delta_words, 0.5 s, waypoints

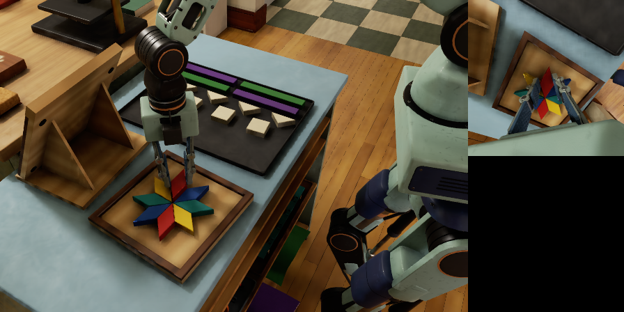R -114 634 599, 0 100 0, 98 0 20, 31. Base. Camera 689, 0 70 72, 100 0 0

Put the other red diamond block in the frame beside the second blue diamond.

R down 2 near 3 close 4
